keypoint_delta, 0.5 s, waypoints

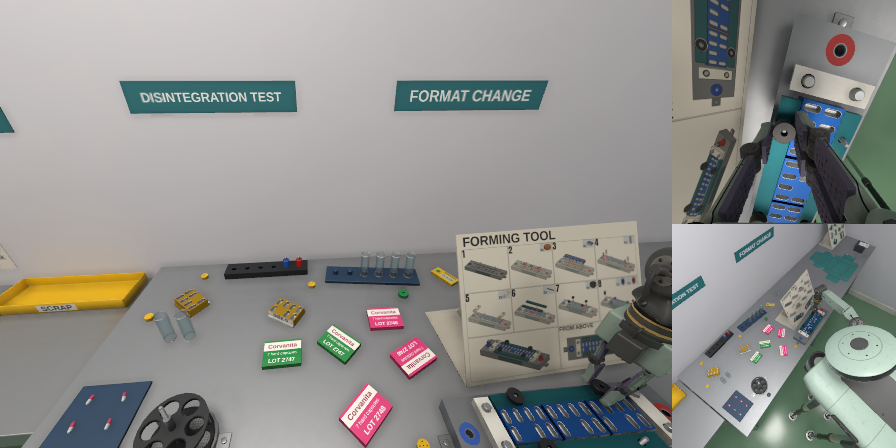R 472 473 270, -1 100 0, 33 0 -95, 24. Base. Camera 540, 0 49 87, 100 0 0

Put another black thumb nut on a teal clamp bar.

R501500500544500486457500515 B500500500
